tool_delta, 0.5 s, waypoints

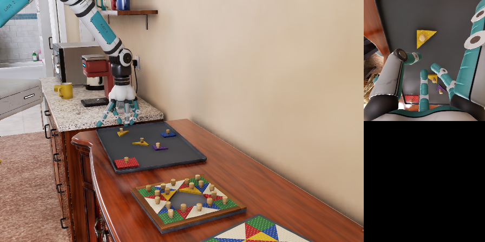R -233 429 1485, 0 100 0, 85 0 -52, 31, tips 0 -23 146, 113 -37 129, 14 19 147, -14 19 147, -108 -35 134. Camera 499, 0 28 96, 100 1 0

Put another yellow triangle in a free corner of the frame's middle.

R524460520500500487499t500500500i500500500m500500500r500500500l496499496
